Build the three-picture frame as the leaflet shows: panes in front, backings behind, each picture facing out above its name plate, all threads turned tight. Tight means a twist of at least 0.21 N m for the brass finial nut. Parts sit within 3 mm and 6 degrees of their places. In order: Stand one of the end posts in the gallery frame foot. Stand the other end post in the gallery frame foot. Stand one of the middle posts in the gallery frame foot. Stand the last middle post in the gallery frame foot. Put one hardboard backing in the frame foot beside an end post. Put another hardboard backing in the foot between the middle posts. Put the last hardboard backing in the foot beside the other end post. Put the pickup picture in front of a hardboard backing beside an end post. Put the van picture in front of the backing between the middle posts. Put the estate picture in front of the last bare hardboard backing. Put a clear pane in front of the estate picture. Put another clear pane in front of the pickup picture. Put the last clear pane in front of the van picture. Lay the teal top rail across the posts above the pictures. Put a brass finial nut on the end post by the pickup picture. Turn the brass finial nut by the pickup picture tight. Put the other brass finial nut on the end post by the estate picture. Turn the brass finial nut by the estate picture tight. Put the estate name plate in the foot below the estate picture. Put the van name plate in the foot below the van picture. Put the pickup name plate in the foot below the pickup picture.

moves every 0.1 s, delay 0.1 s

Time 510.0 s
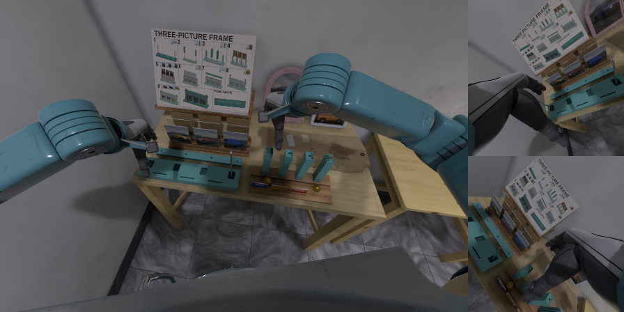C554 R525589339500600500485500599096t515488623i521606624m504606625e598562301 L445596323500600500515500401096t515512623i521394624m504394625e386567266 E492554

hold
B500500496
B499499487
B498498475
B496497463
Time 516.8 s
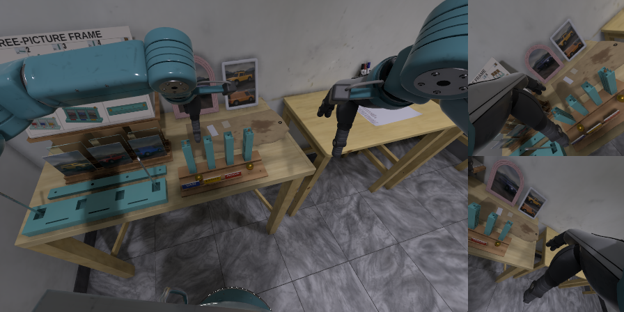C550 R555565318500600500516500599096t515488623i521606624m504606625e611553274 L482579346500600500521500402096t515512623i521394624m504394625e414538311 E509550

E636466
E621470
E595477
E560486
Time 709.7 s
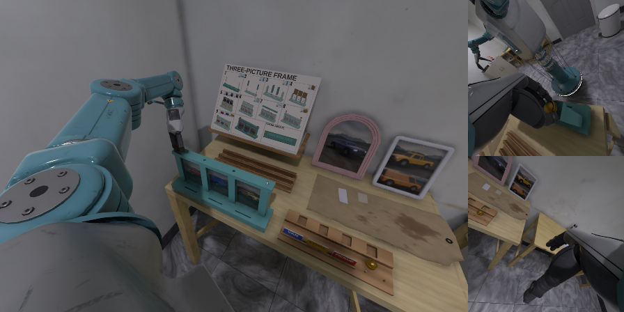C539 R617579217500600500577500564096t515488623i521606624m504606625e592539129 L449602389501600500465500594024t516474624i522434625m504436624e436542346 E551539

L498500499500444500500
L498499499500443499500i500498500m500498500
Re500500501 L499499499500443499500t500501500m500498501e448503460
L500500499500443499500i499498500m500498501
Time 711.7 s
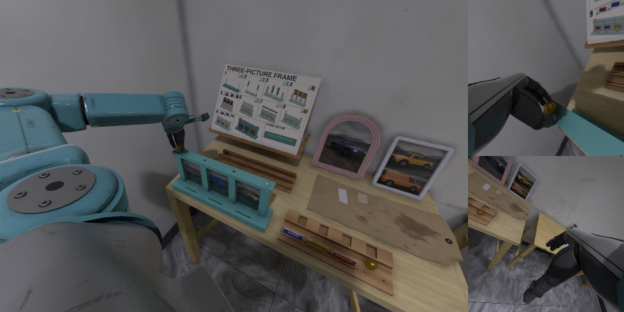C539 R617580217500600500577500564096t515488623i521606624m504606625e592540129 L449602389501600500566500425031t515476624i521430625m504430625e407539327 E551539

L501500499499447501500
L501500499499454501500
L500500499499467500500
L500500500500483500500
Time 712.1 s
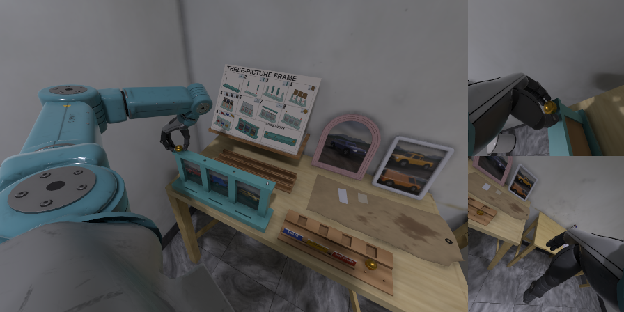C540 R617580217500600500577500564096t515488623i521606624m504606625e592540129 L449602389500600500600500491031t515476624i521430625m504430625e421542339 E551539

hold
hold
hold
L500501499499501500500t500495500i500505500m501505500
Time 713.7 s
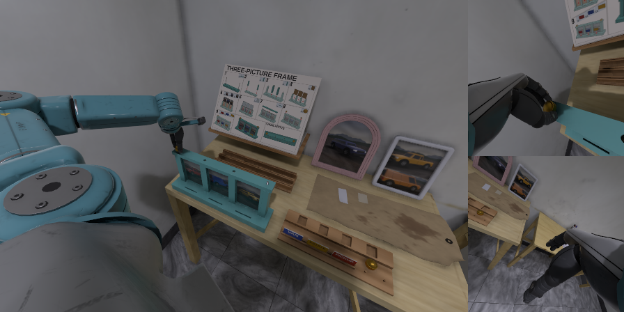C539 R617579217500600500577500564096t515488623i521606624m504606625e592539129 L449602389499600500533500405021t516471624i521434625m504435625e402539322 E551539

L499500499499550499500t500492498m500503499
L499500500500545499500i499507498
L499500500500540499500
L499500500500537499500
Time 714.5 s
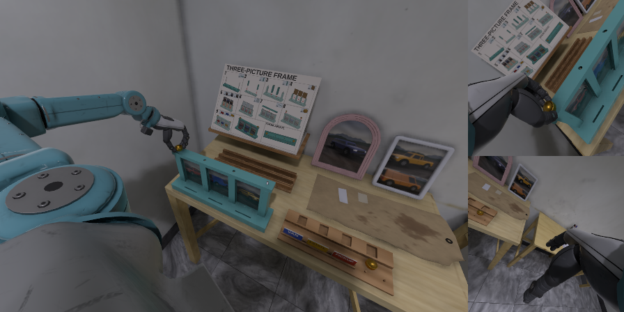C539 R617579217500600500577500564096t515488623i521606624m504606625e592539129 L448602389500600500423500436020t516471624i521434625m504436625e396537313 E551539

L500500500500550500500
L500500500500555500500t498493498i500506499
L501500500500557500500
L501499500500557501500
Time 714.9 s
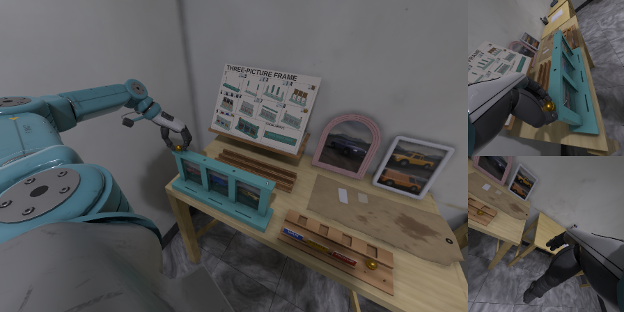C540 R617579217500600500577500564096t515488623i521606624m504606625e592539129 L448602389500600500400500503021t516471624i521435625m504436624e404542324 E551539

L501500500500556501500
L501500500499556501500
L501500500499556501500
L501500500500552502500e547499523
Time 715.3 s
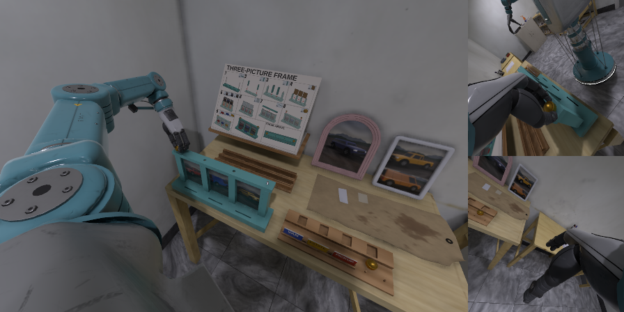C540 R617579217500600500577500564096t515488623i521606624m504606625e592539129 L448602389501600500433500574021t516472624i521435625m504436624e423542340 E551539

L501499500500546502500
L501499500500532501500
L501500499499515501500t499490498m501503500
hold
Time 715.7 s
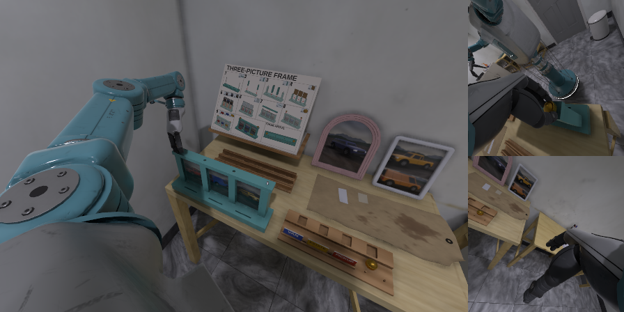C540 R617579217500600500577500564096t515488623i521606624m504606625e592539129 L448602389501600500481500598021t516472624i521435625m504436624e438542346 E551539

hold
hold
L501500500500499501500t499493498i500504499m500501499
L501500500500496501500t500498500i500501500
L501500499500487501500t500501500i500499500m500499500
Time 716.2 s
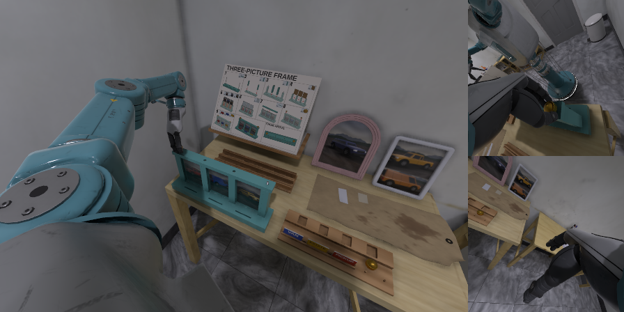C540 R617579217500600500577500564096t515488623i521606624m504606625e592539129 L448602389501600500482500598021t516472624i521436625m505437625e439542347 E551539

L501501499500476501500t500502500i500499500m500499500
L500501500500462501500t500502500i500498500m500497501
L499501500500450501500t500502500i500497500
L498500500500444500500t500503500i500496500m500496500
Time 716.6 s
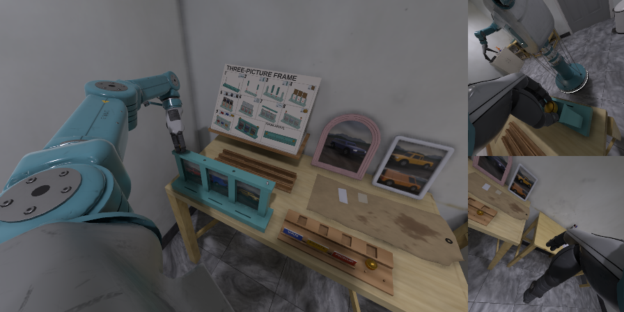C540 R617580217500600500577500564096t515488623i521606624m504606625e592539129 L449602389500600500451500587025t516475625i521434625m504435625e433543345 E551539

L498500499500443500500
L499500499500443500500t500501500m500496500e446502459
L500500499500443499500
L500499500501443499500e458502456
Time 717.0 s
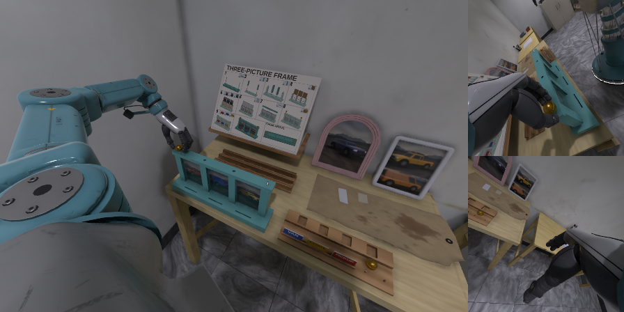C539 R617579217500600500577500564096t515488623i521606624m504606625e592539129 L448602389499600500403499525031t516477625i521430625m504431625e411542332 E551539

L499499500501444500500
L500500499501450499500t499500500
L500501499501456499500
L501500500501460500500e492483486
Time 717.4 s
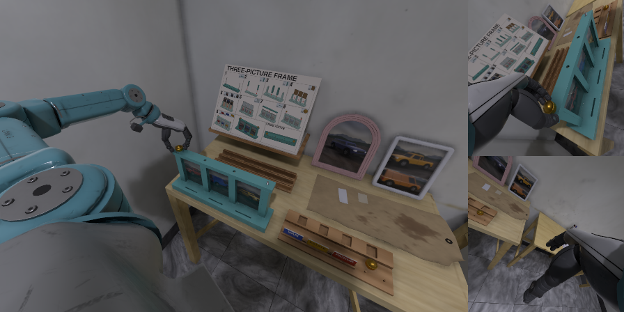C539 R617579217500600500577500564096t515488623i521606624m504606625e592540129 L449602389499600499414499450032t516477625i521430625m504430625e398540316 E551539

L500499500500463500500
L501499500500465499500e499491497
L501500499500464499500
L501500500500460500500e502504504
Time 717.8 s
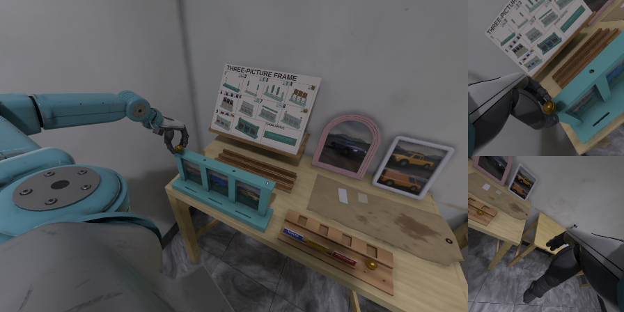C539 R617579217500600500577500564096t515488623i521606624m504606625e592539129 L448602389499600499452499412032t515477625i521430625m504430625e396534312 E551539

L500500501501455500500
L500500502501451500500
L500500501501447500500
L500500501500444500500
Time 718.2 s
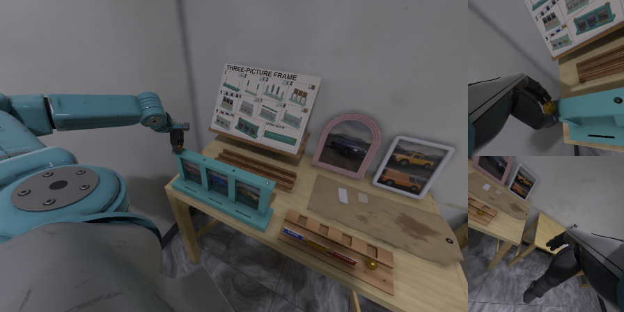C539 R617579217500600500577500564096t515488623i521606624m504606625e592539129 L448602389500600499512499401032t515477625i521430625m504430625e398536316 E551539

L500500500500443501500
L500500500499442501500
L500500500499442501500
L500501499499447501500
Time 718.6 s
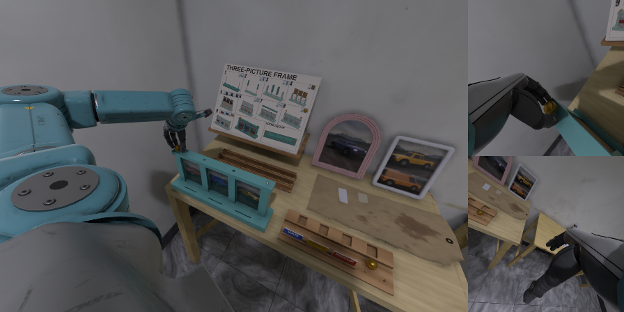C539 R617579217500600500577500564096t515488623i521606624m504606625e592539129 L448601389501600501580500441032t515477625i521430625m504430625e410539331 E551539

L501501499499454501500
L501500499499467501500
L501500499500484500500
L500501499500495500500
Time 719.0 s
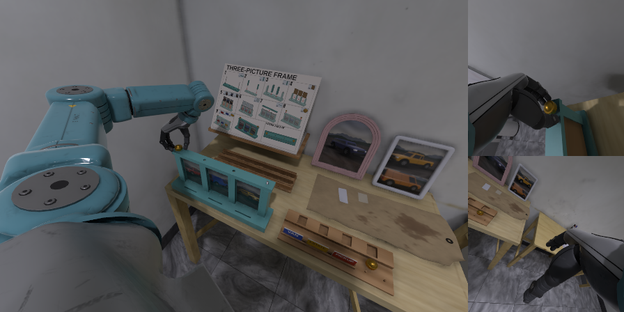C540 R617579217500600500577500564096t515488623i521606624m504606625e592539129 L448601389500600500600500502032t515477625i521430625m504430625e423543340 E551539

hold
hold
L500500501500501500500t500496500i500503500m500503500
L500500501500502500500t500494500i500505500m500505500
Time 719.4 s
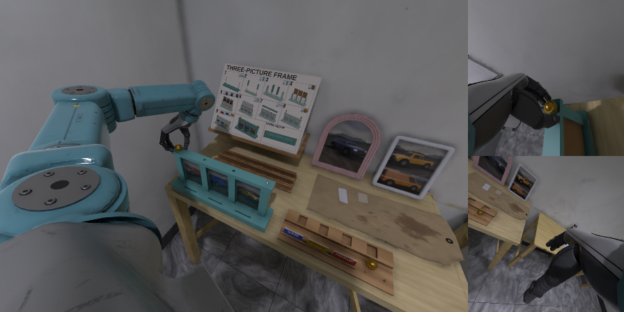C540 R617579217500600500577500564096t515488623i521606624m504606625e592539129 L448602389500600500600500506032t515477625i521430625m504430625e423543340 E551539

L500500501500503500500t500494500i500505500
L499500500500506500500t500495500i500505500m500505500
L499500500500516500500t500497499i500502499m500500499
L500500500500528500500t501493498i500504498m500500499
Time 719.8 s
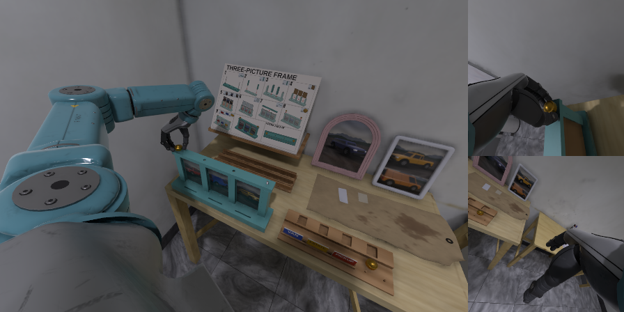C540 R617579217500600500577500564096t515488623i521606624m504606625e592539129 L448602389500600500600500499023t515473625i521434626m505435625e423543340 E551539

L500500500500541500500t501491497i499505498m500500499
L500500500500550500500t500493498i499504499
L499499499500555500500t499493498i500504499m500501500
L499499499500556500500t499492498i500505499m500502500
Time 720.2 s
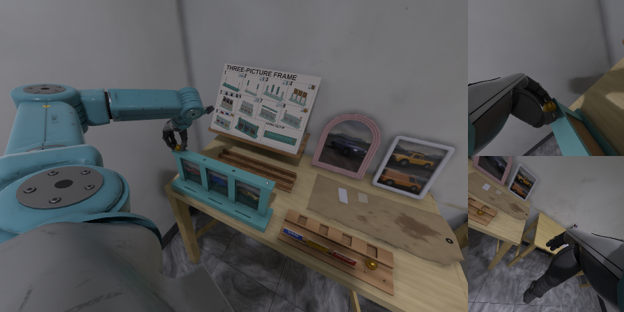C540 R617579217500600500577500564096t515488623i521606624m504606625e592539129 L449602389500600500581500441021t516471624i521435625m504435625e413540333 E551539

L499500500500556500500e467488463
L499500500499555499500t498491498i500506499m500503499
L499499500499552499500
L499500499500549499500i500506499
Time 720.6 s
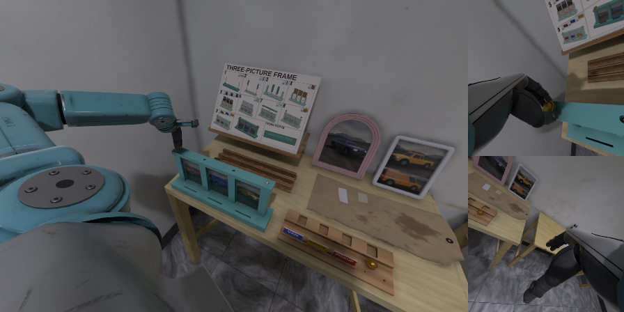C539 R617579217500600500577500564096t515488623i521606624m504606625e592539129 L449601389499600499515499401021t516471624i521435625m504435625e400534319 E551539

L499500500500544499500
L498499500500538499500
L498499501500534499500
L498500502500533499500e499510501
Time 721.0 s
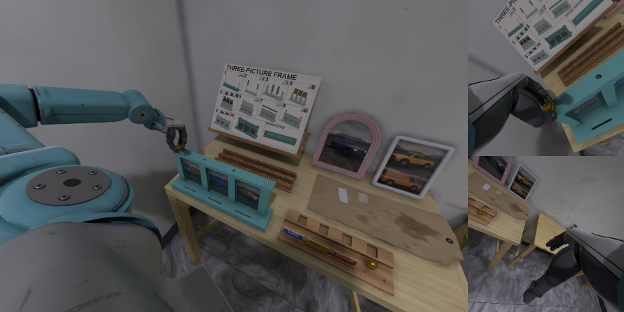C540 R617579217500600500577500564096t515488623i521606624m504606625e592539129 L448601388499600499456499410020t515470624i522435626m504435625e397529313 E551539

L499500502500534499500e499525504
L499500502500536499500
L499500501500540500500
L500500501500547500500
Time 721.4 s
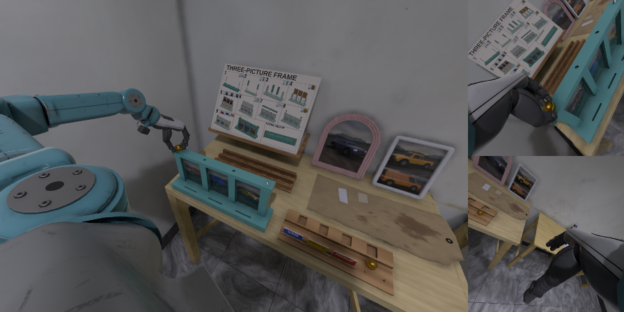C539 R617579217500600500577500564096t515488623i521606624m504606625e592539129 L448602389499600500418499443020t516471624i522435626m504435625e397537314 E551539

L500500501500553499500
L500499502500556499500
L501499502500556500500
L501499501499556500500
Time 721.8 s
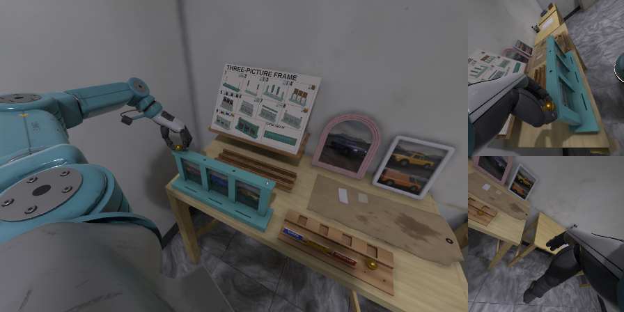C539 R617579217500600500577500564096t515488623i521606624m504606625e592539129 L448602389500600501401500515020t516471624i522435626m504435625e406541327 E551539

L501499501499556500500
L502499501500557500500
L502499500500555501500e551499526
L502499500500548501500
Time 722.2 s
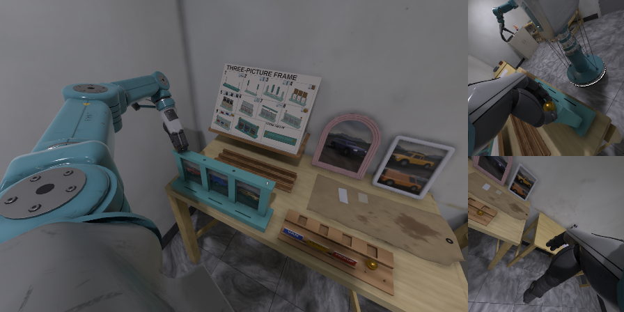C540 R617579217500600500577500564096t515488623i521606624m504606625e592539129 L448602389501600501442500582020t516471624i522435625m504435625e427543342 E551539

L502498501500538501500
L502499500499521500500
Lt497491497i499506498
hold
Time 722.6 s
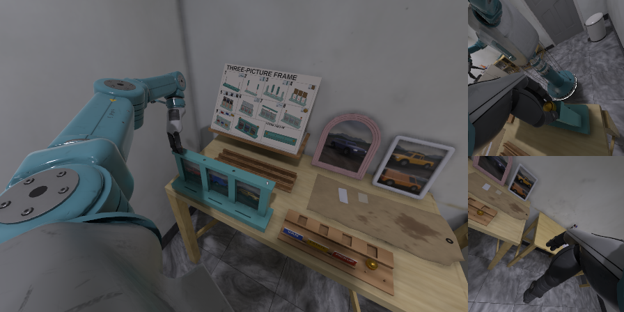C540 R617579217500600500577500564096t515488623i521606624m504606625e592539129 L448602389501600500482500598020t517471624i522435625m504436625e438542347 E551539

L501499500500501501500
hold
L502498500500500500500
hold
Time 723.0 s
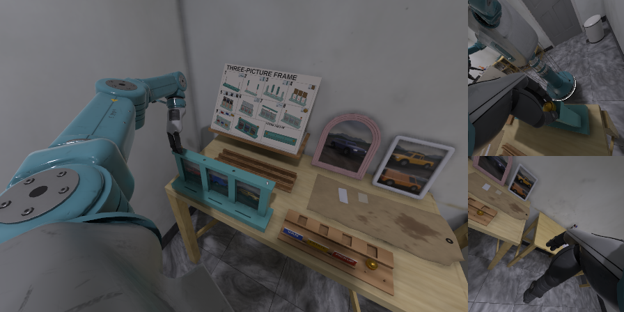C540 R617579217500600500577500564096t515488623i521606624m504606625e592539129 L448602389500600500483500599020t516471624i521435625m504436625e439542347 E551539

Lt496492498
L501499500500499500500t498496499i500502499m500501499
L501499500500498500500t500501500i500499500m500499500
L502499500500490500500
L501499500500480500500t500502500i500498500m500498500
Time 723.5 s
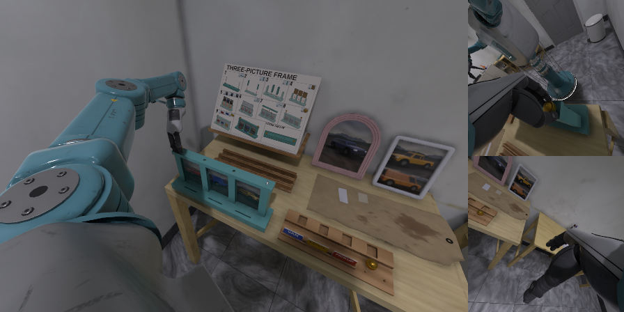C540 R617579217500600500577500564096t515488623i521606624m504606625e592539129 L448602389500600500482500598022t516472624i521434625m504435624e439542347 E551539

L500500500500465500500t500502500i500498500m500497500
L500501500500452500500t500503500i500497500m500497500
L499500500501445500500
L499499499501443499500
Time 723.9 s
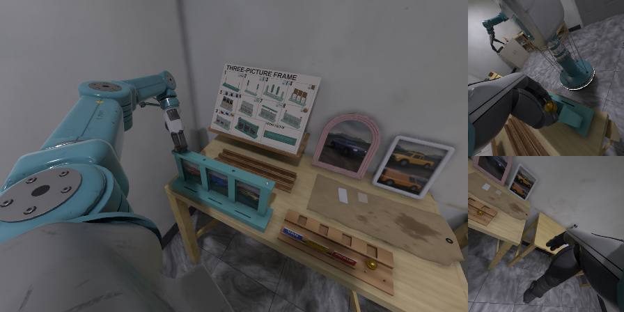C540 R617579217500600500577500564096t515488623i521606624m504606625e591539128 L448602389499600500439500580027t516475624i521432625m504432624e429542343 E551539

L499499499500442499500m500499500
L500500499500442499500t499501500i500499500m500498501e449502458
L500500500500442499500
L500500499501442499500
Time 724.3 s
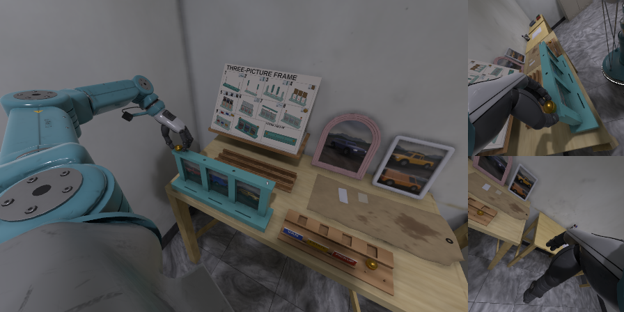C540 R617579217500600500577500564096t515488623i521606624m504606625e592539129 L448602389498600500400498510030t516476624i521430625m504431625e408542328 E551539

L499500499501447499500
L500499500501455499500
L501499500501470499500
L501499500501487499500
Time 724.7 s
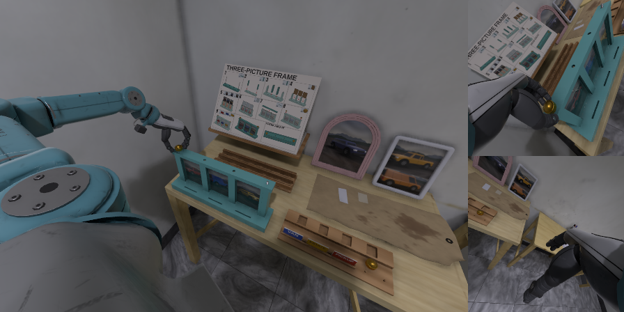C539 R617579217500600500577500564096t515488623i521606624m504606625e592539129 L448602389499600499421499439032t515477624i521430625m504430625e397538314 E551539

L500500500
hold
hold
Lt500497500i500504500m500504500
L500500500500501500500t500495500i500505500m500505500
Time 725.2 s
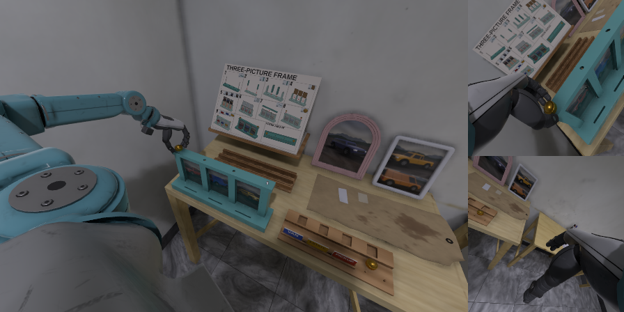C540 R617579217500600500577500564096t515488623i521606624m504606625e592539129 L448602389500600500429500430032t515477624i521430625m504430625e396536313 E551539

L500500500500503500500i500505500m500505500
L500500500500506500500t500496500i500505500m500505500
L500501500500516500500t499500500i500501500m500501500
L500501500499528500500t500496499i500503499m500501499
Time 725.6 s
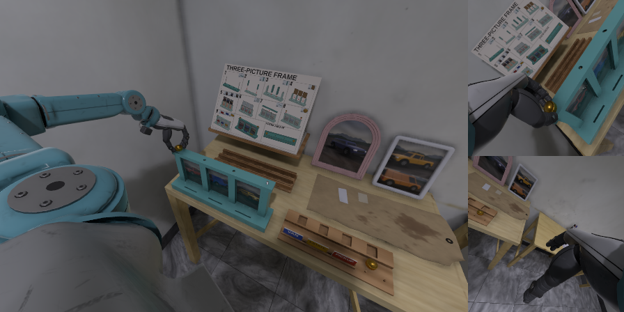C539 R617579217500600500577500564096t515488623i521606624m504606625e592539129 L448602389500600500426500433023t516473624i521434626m504435626e396536313 E551539

L500501500499541500500t500494498i499504498
L501500500500550500500t500493498i499505498
L500499500501555500500i500506498m500502499
L500499501500556500500t499493498
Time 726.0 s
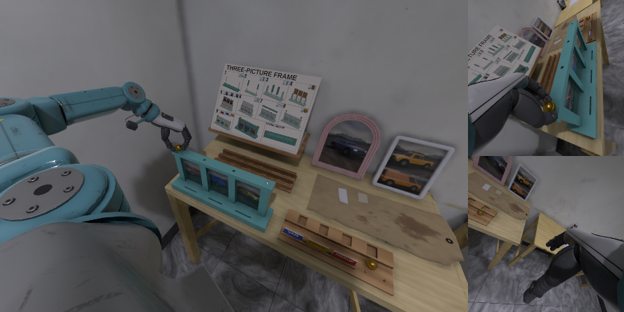C539 R617579217500600500577500564096t515488623i521606624m504606625e592539129 L448602389500600499402500481021t516472624i521435625m504436625e402541322 E551539

L500500501500557500500i500506499m500503499
L501500501500557501500t497492498
L501500501500556501500
L501501500500555501500t496493498i500507498
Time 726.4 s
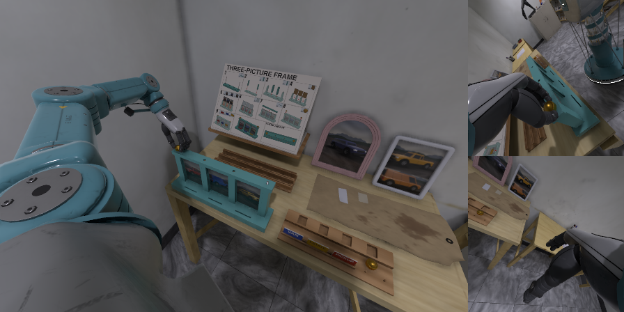C540 R617579217500600500577500564096t515488623i521606624m504606625e592539129 L448602389501600500419501558020t518471624i521435625m504436625e421542338 E551539

L501501500500549501500
L501500500500541501500e529498511
L502500500500525501500t494492498i500504499
hold
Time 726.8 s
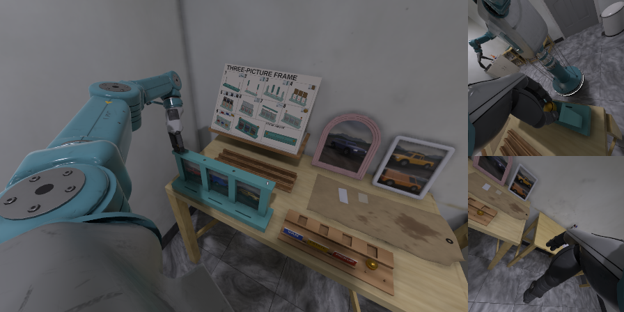C540 R617579217500600500577500564096t515488623i521606624m504606625e592539129 L448602389501600500474501597020t518472624i522436625m504437624e437543346 E551539

L500501500
hold
hold
L501501500t497496499i500503499m500501500
L501501500501497501500t501500500i499500500m500500501
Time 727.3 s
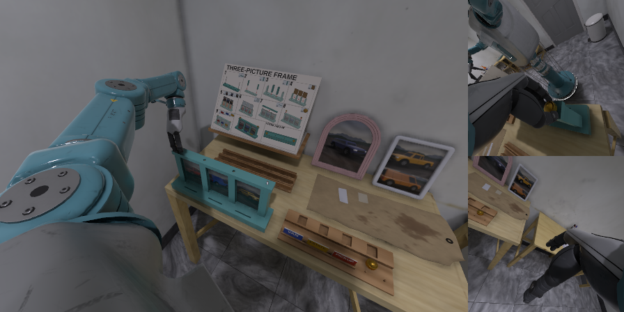C540 R617579217500600500577500564096t515488623i521606624m504606625e592539129 L448601389501600499482501598020t517472624i522435625m504437624e439542347 E551539

L501501500501488501500t500501500i500499500m500499500
L501501501500477501500t500501500i500498500m500498500
L500501501500463500500t499502500i500498500m500497500
L499501501500452500500t499502500i500497500m500497500
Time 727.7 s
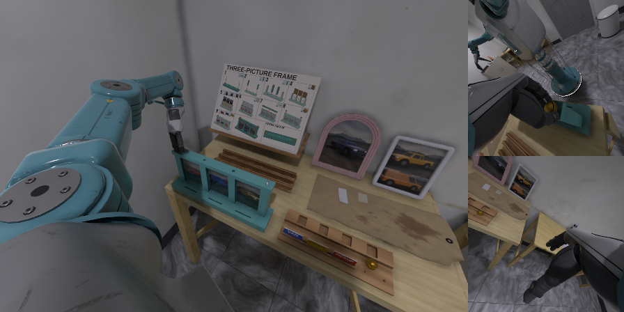C539 R617579217500600500577500564096t515488623i521606624m504606625e592539129 L449601389500600500466500594024t518474624i522434625m504436625e436543346 E551539

L498500500500447500500
L499500499500446500500m500497500
L499500499500446500500t499501500i500499500m500497500
L499499500500446499500t498501500i500499500m500497500e451501460
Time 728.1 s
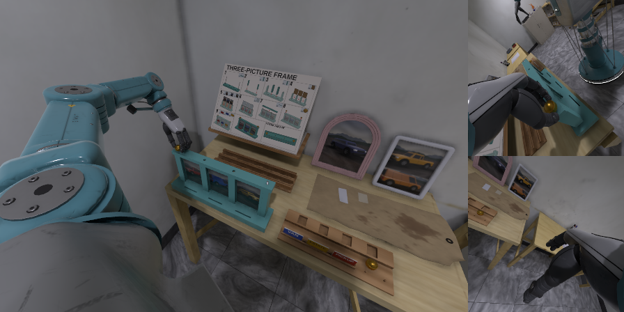C539 R617579217500600500577500564096t515488623i521606624m504606625e592539129 L449602389499600500412499548028t517475624i522431625m504433625e418542337 E551539

L499500500501445499500
L500500499501446499500
L499500499501450500500
L499500500501454500500e482488474
